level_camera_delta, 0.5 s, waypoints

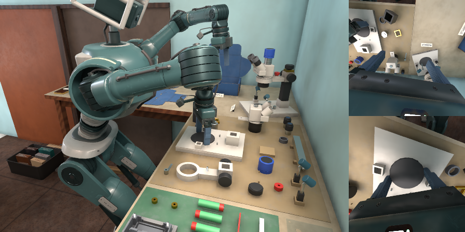R 101 440 791, 0 100 0, -20 0 98, 86. L 202 230 1023, 12 99 -7, 47 0 88, 110. Base. Camera 472, 0 41 91, 100 1 0

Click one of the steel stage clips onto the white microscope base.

R500492499500499500512 L497503493499501499460 B500500500
